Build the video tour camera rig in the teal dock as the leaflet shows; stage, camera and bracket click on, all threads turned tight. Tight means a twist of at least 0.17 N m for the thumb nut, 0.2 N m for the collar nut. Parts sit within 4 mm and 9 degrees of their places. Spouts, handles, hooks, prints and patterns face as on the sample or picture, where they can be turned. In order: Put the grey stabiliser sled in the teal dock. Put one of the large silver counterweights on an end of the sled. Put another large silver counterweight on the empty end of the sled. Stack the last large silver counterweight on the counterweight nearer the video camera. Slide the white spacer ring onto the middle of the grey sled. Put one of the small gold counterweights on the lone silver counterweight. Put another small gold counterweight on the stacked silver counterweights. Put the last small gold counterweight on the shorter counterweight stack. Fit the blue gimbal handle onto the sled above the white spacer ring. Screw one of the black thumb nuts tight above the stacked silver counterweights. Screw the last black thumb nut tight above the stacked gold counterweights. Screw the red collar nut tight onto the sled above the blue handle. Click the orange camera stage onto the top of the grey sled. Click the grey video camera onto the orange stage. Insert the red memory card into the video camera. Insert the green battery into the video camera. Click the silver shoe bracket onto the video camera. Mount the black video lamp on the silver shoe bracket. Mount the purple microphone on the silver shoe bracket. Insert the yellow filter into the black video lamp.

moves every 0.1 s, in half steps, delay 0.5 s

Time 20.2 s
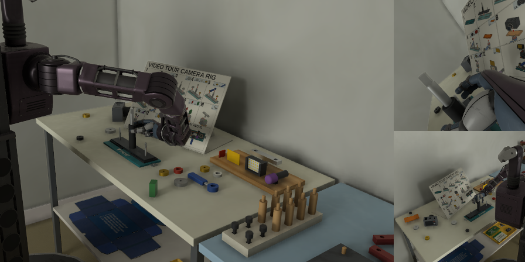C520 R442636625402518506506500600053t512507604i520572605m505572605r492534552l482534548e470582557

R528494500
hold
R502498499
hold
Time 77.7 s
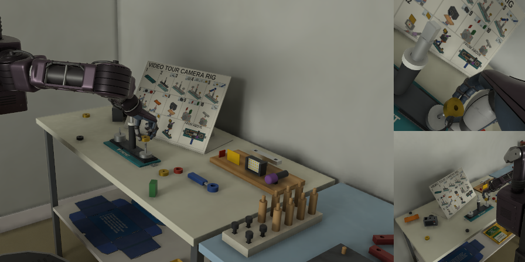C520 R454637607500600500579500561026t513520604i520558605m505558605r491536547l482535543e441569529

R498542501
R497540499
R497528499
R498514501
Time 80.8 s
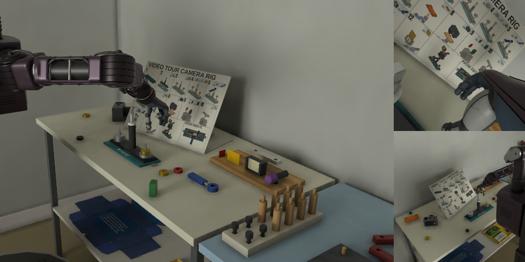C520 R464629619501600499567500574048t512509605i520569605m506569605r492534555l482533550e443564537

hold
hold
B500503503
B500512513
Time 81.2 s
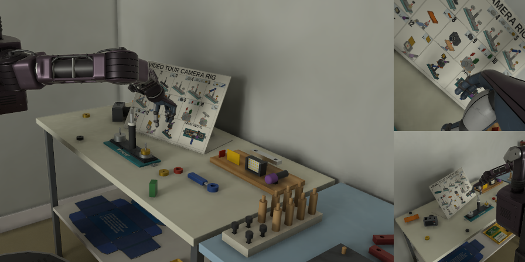C520 R468629625500600500561500579049t512508605i520570605m506570605r492534555l482533550e444563543

B499524528
B498536543
B496547555
B495555563
B495559568
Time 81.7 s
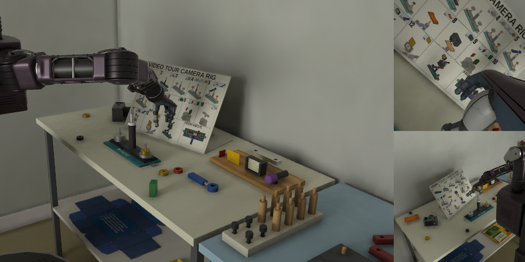C520 R467629626500600500561499580049t512508605i520570605m506570605r492534555l482533550e444563544

B494561571
B494561572
R497498499 B495557568
B496551560
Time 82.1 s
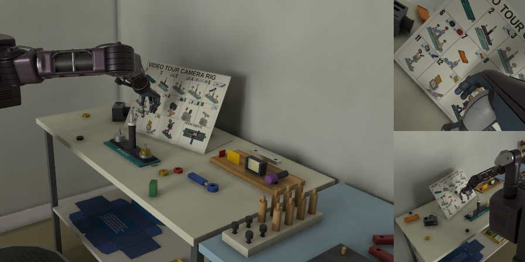C520 R448630658500600500549500587049t512508605i520570605m506570605r492534555l482533550e438563568

R501500497500500500500 B496543551
B497534540
B499521525
B500509511
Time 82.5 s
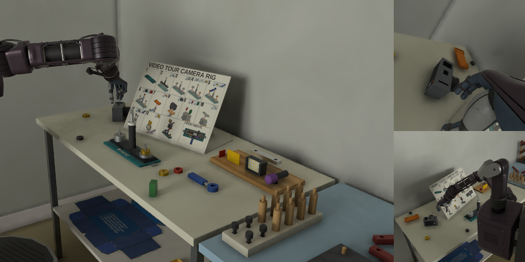C520 R409629700500600500529500596049t512508605i520570605m506570605r492534555l482533550e419563610

R505500497
hold
hold
hold
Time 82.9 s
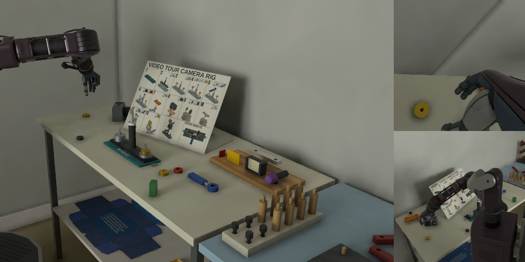C520 R378629723501600500515500599049t512508605i520570605m506570605r492534555l482533550e400563638

hold
hold
hold
R496516500
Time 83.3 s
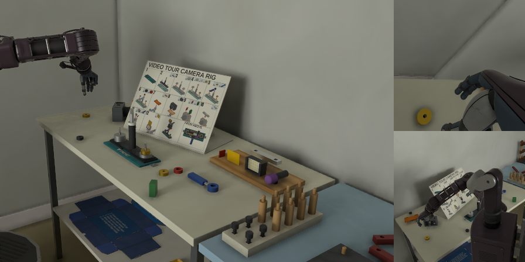C520 R378630723500600500514500599049t512508605i520570605m506570605r492534555l482533550e397563641

R492538502
R489568502500498500500
R489584502
R489580502
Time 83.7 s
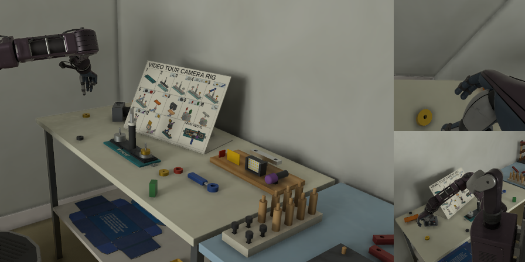C520 R377629724500600500514500599049t512508605i520570605m506570605r492534555l482533550e397563641

R492560502
R494532501500500500500
R497512499
hold
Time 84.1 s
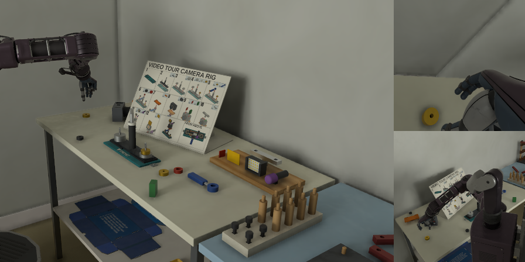C520 R376639724500600500513500599049t512508605i520570605m506570605r492534555l482533550e397567643

hold
hold
R497516499
R498532501t500504500i500496500m500496500
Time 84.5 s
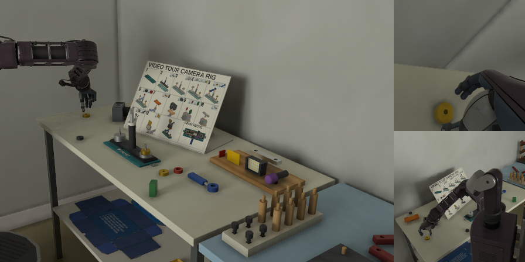C520 R375649725500600500513500599049t512508605i520570605m506570605r492534555l482533550e396574646

R498538501t500505500i499498500m500498500
R498528501t500504500i500497500m500497500
R499516498t500505500i500498500m500498500
R499506498t500499500i500499500m499500500
Rt500499500i500499500m500499500
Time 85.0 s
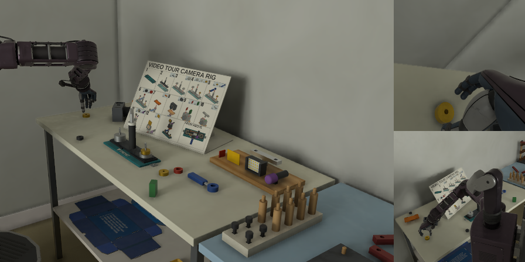C520 R375650725500600500513500599049t512508605i520570605m506570605r492534555l482533550e395575646

Rt500504500i500495500m500495500
Rm500495500
R497498499i500495500m500495500
Rt500505500i500494500m500495500
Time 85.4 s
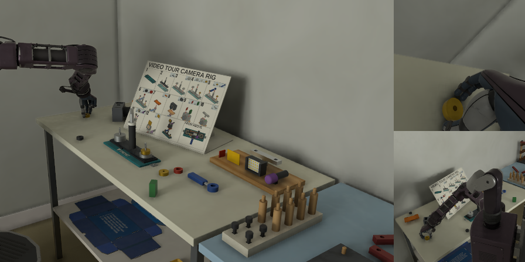C520 R375656725500600500513500599042t512513605i520567605m505567605r492534555l482533550e395579648

Rt500504500i500494500m500495500
Rt500502500i500494500m500495500
Rt500504499i500498499m500499499
Rt501511498i499497499m500498499r500500498l501500499
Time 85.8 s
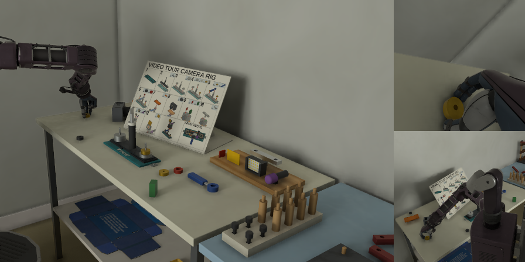C520 R375657725500600500513500599035t513516605i520563605m505563605r492534555l482533550e395579648

Rt502517496i499495498m500496498l501500498
Ri499493498m500494498r500500497
Rt501516496i499491498m500492498l501500498
Rt501515496r500500498l501500498
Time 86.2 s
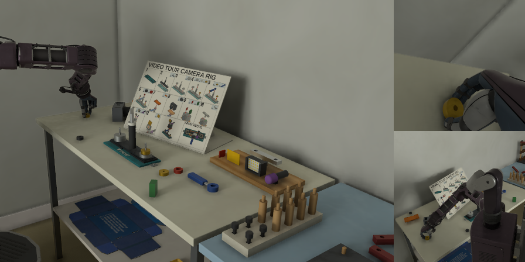C520 R375656725500600500513500599029t512517605i520558606m505559605r492534555l482533550e395579648

Rr500500498
Rr500500498l500500498
hold
Rr500500498l500500498
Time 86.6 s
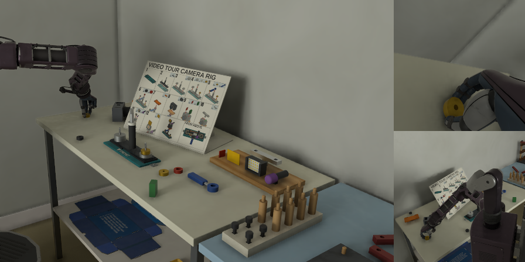C520 R375657725500600500513500599027t513520604i520559605m505559605r492534553l482533548e395579648

R498488501
R498472501
R488452512r500501498l500501499
R473432528e491458524
R454422548
R442420563
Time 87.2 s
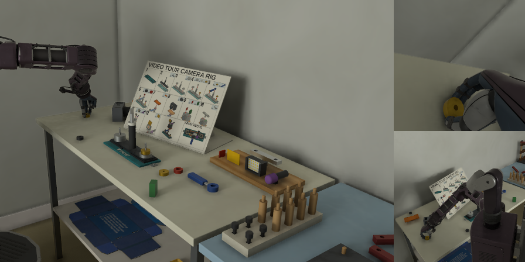C520 R375657725500600500513500599027t513520604i520558605m505559605r492534550l482533545e395579648

R437426570
R437428570
R443442565
R452464552
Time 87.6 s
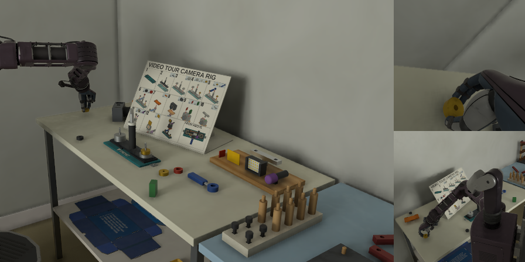C520 R373649727500600500513500599027t513520604i520558605m505559605r492534548l482534544e394574649

R467484534
hold
R495496503
R499498498502502499500
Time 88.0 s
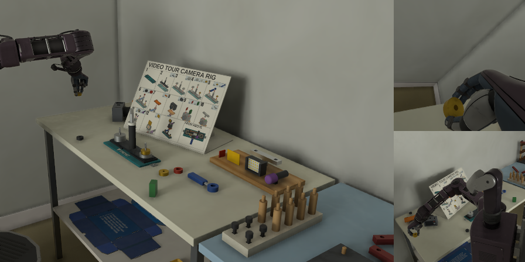C520 R362634741500600500513500599027t513520604i520558605m505559605r492534548l482534544e387566661

hold
hold
B500499500
B497495498
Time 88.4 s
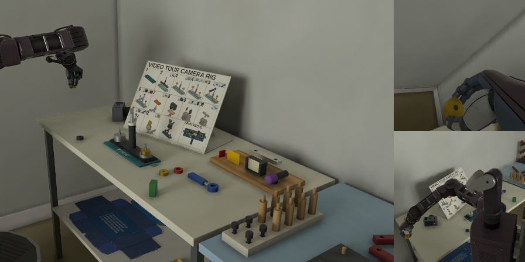C520 R355629748500600500513500599027t513520604i520558605m505559605r492534548l482534544e382565668

B491488494
B485479489
B479471485
B474464481
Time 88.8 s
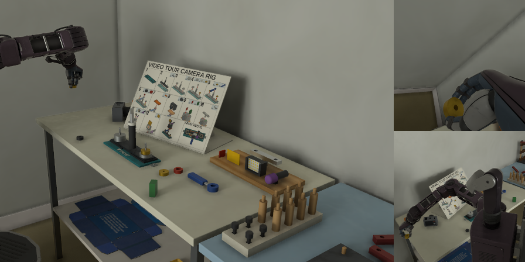C520 R355629748500600500514500599027t513520604i520558605m505559605r492534548l482534544e382565668

B469458478
B465452475
B463449474
B461447473
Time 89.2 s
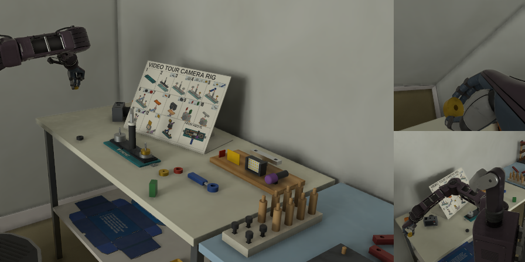C520 R360629743501600500516500599027t513520604i520558605m505559605r492534548l482534544e386564661

B460446472
B460446472
B463449473
B465452475
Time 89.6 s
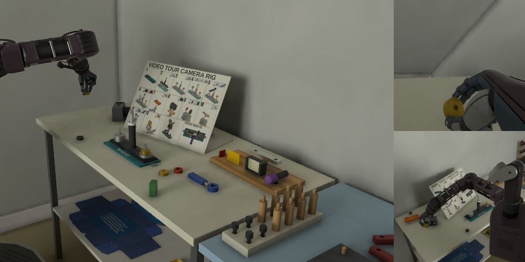C520 R380629718501600500522500598027t513520604i520558605m505559605r492534548l482534544e400564635

B468457477
B472462480
B477468483
B483476488
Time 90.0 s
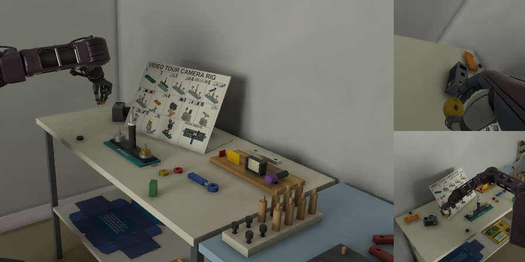C520 R403629683500600500530500595027t513520604i520558605m505559605r492534548l482534544e415565599

B489484492
hold
hold
hold
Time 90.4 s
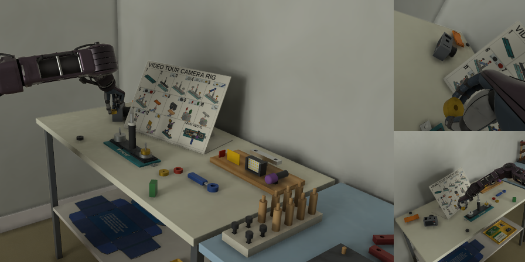C520 R419629653500600500537500593027t513520604i520558605m505559605r492534548l482534544e425565569

hold
Rt502515496m499492497r500501499l500501499
hold
hold
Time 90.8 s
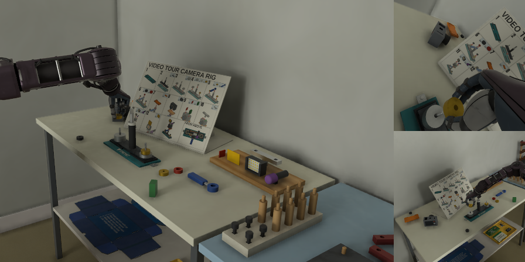C520 R424629642500600500539500592027t513520604i520558605m505559605r492534548l482534544e429565557

hold
R499514503
R502528503500498500500
R505538504
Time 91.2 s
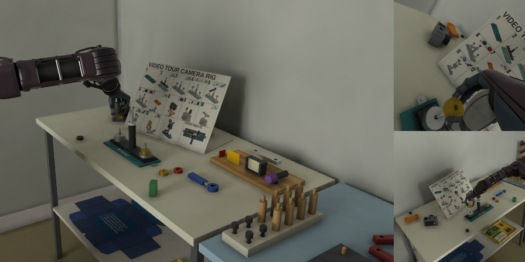C520 R424629642500600500539500592027t513520604i520558605m505559605r492535548l482534543e429565558

R505538504
R502524503
hold
hold
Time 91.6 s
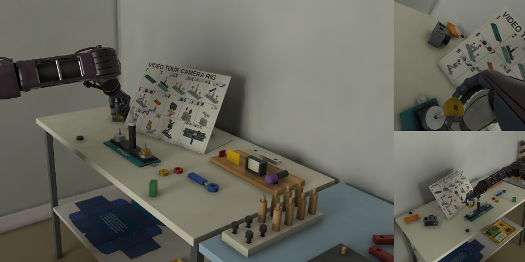C520 R424630643500600500539500592027t513520604i520558605m504559605r492535547l482535543e429565558

hold
R497506499
R497514499
R497518499
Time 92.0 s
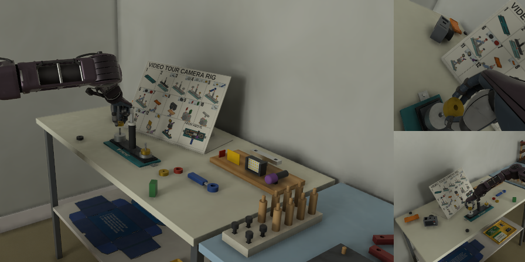C520 R426637643500600500539500592027t513520604i520558605m504559605r492535547l482535543e428570559

R497516499
R497522499
R497530499
R497528499
R498520501
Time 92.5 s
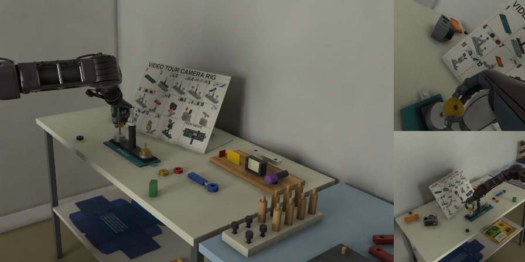C520 R426639643500600500538500592027t513520604i520558605m504559605r492535547l482535543e428570559

R497510499
Rt500515496m501493497r499501500
R497498499
hold
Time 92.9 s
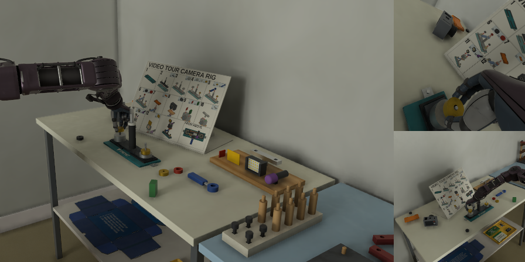C520 R426643643500600500539500592027t513520604i520558605m504559605r492535547l482535543e428573560

hold
Rt501508499i499496499m500496499
Rt501500500i500501500m499500500
Rt500498500i500502500m500502500
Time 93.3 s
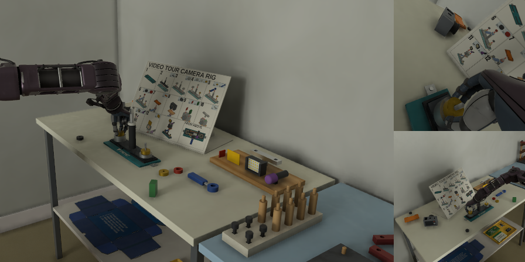C520 R426646643500600500539500592027t513520604i520558605m505559605r492535547l482535543e428575560

Rt500496500i500504500m500504500
Rt500493500i500509500m500508500r500500501l500500501
Ri500507500m500506500r500500503l501498502
Rr500499503l500498504
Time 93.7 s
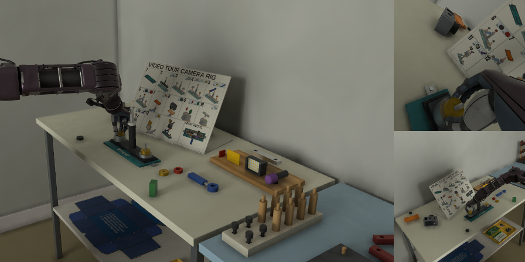C520 R426646643500600500539500592027t512519604i520558605m506559605r491536547l482535543e427575561

Rt500499500r500498506l500499503
R497492499l500500502
R497478499r500500503l500501503
R498454501r500500502
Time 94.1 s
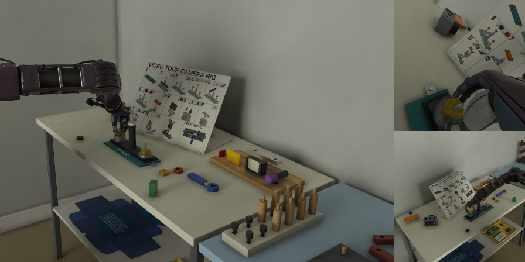C520 R426646643500600500539500592036t512515605i520563605m505563605r491536547l482535543e427575561

R498430501l501500501
R500408496l501500501
R505396490500506500500
R514396477498514501500r500500501l500500501
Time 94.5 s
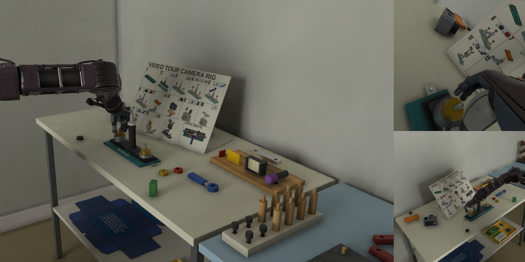C520 R426646643500600500539500592044t512511605i520567605m505567605r491534553l482533547e428575560

R526408461498526501500
R536432448500534500500t500499500m500501501e512452453
R541460440500538500500
R543482439500538500500i499501500m500501500
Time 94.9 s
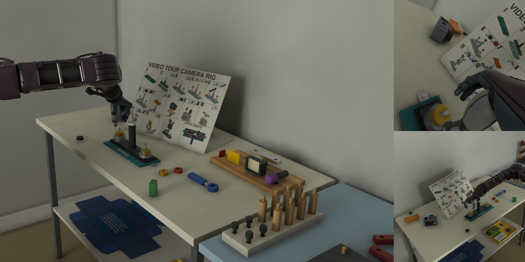C520 R426634643500600500539500592043t512511605i520567605m505567605r491534555l482533549e429568558

R543498439499538498500
R543508439499540498500i500501500
R543512439500540500500
R543514439498540501500t500499500m500501500
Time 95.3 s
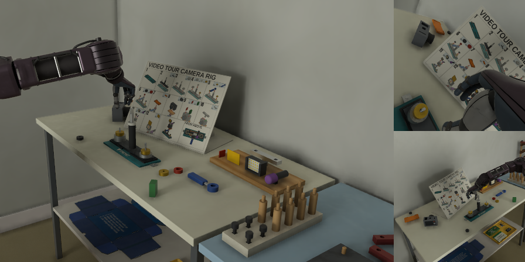C520 R431616636500600500552500585044t512511605i520567605m505567605r491534556l482533550e431557551

R542516438498540501500
R542516438499540498500i500501500
R543516439499540498500
R543516439500540500500
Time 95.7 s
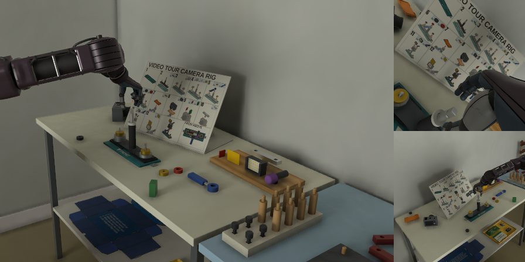C520 R440615624500600500573500568045t512511605i520568605m505568605r491534556l482533550e433556542

R543518439500540500500
R541520440499538498500t500499500m500501500e503506475
R539522441497538499500e501498483
R540526443500540500500i500501500e501496486
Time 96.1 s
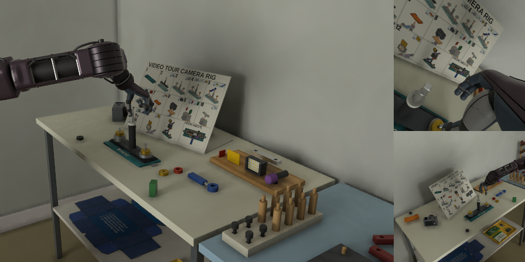C520 R448618612500600500589500546046t512510605i520568605m505569605r491534556l482533550e435557535

R539530444500540500500e502504487
R538540447500540500500
R535548449499540498500
R532562455499538498500
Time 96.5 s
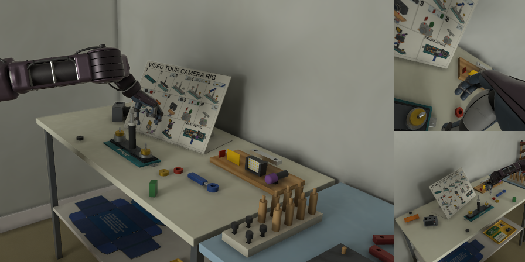C520 R457622600500600500598500521047t512510605i520569605m505569605r491534556l482533550e436560529

R526576461500538500500
R519580473500532500500
R508572486500524500500
R501552495499514498500
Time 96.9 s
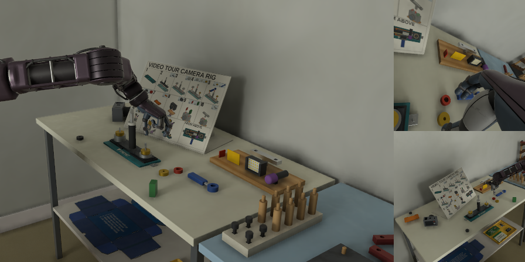C520 R465628589499600500600501493048t512509605i520570605m505570605r491534556l482533550e436560526

hold
R497506499
hold
hold
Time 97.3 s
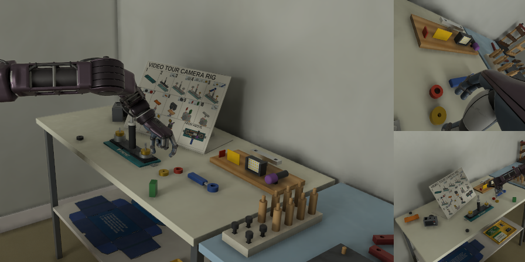C520 R471642581499600500595501468048t512509605i520570605m505570605r491534556l482533550e437568528

R498516501
R499532498t500503500i500496500m500497500
R499538498t501505500i500498500m500498500r500500499
R499530498t500503500i500497500m500497500r500499500
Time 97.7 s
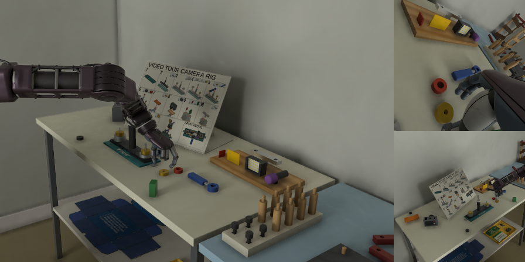C520 R471649580500600500593500462048t512509605i520570605m505570605r491534556l482533550e437571531

R497518499t500506500i500497500m500498500r500500499
Rt500500499i500499500m500500501r500500501
Rt500499500m500499500r501500500
Rt500504500i500495500m500495500r500500501
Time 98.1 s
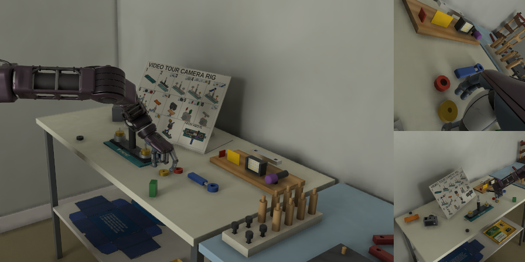C520 R471653580500600500593500463046t512510605i520568605m505569605r491534556l482533550e437573532

Rt500504500
Rt500505500i500495500m500495500
Rt500504500i500494500m500495500
Rt500504500i500494500m500495500r500500499
Rt500499500i500499500m500495500
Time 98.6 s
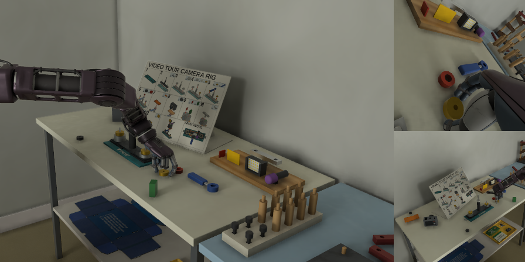C520 R471657580500600500593500463041t512514604i520566605m505567606r492534556l482533550e437575533

Rt500503499i499498499m500499499
Rt501510498i499496499m500498499r500500499l500500499
Rt501516496i499493498m500496498r500500497l500500498
Rt501512498i499494499m500496499l501500498
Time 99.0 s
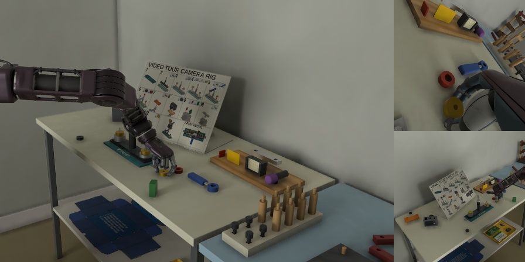C520 R471657580500600500593500463030t513518605i520560606m505561605r491534556l482533550e437575533

Rl501501498
Rt501510498r500500498l501501498
Rr500500498
Rr500500498l500500498
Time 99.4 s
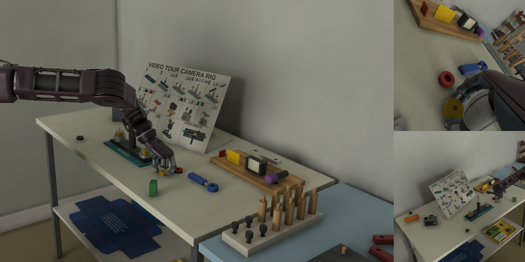C520 R471657580500600500593500463029t512518604i520559605m505559605r492534555l482533549e437575533

hold
Rr500500498l500500498
R498490501
R498474501
R492450507500498500500r500501498l500501499
R485428518500492500500e500458488
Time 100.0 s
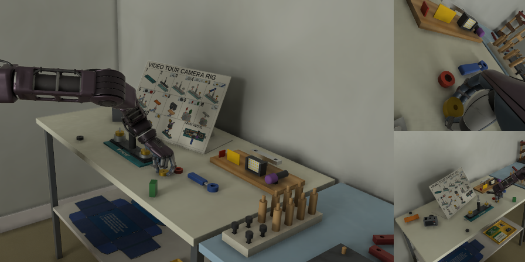C520 R471657580500600500593500463027t512519604i520559606m505559605r492534551l482534546e437575533

R474420534500482500500e500456496
R464430552500470500500t501512497i500492498m500494498r500501499l500500499e497458507
R455448565500464500500t501514497i499491498
R453466570500462500500t501515497i499491498m499493498r500501499
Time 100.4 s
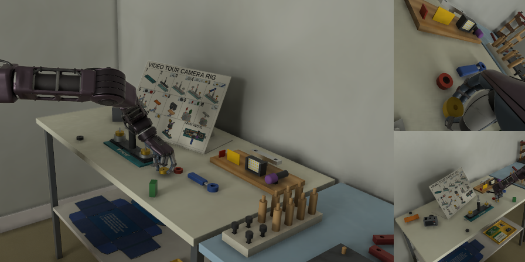C520 R471654580500600500593500463027t512519604i520559606m505559605r492534549l482534544e437574533

R453476570500462500500
R453482570500462500500
R457490561500466500500m500494498
R464502549500472500500
